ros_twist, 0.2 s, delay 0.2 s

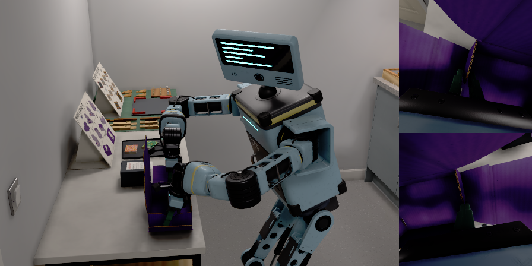R 456 -96 74, 7 0 -100, -16 -99 -1, 0. L 517 137 40, 33 -6 -94, -17 -99 1, 16. Base. Camera 761 1591 969, -23 -90 -37, -97 25 -1

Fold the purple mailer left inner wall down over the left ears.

right_twist: {linear: {x: 0.000, y: 0.000, z: 0.000}, angular: {x: 0.00, y: 0.00, z: 0.00}}
right_gripper: {position: 0.000}
left_twist: {linear: {x: 0.059, y: 0.144, z: 0.181}, angular: {x: -0.07, y: -0.36, z: 0.00}}
left_gripper: {position: 0.016}
cmd_vel: {linear: {x: 0.000, y: 0.000}, angular: {z: 0.00}}
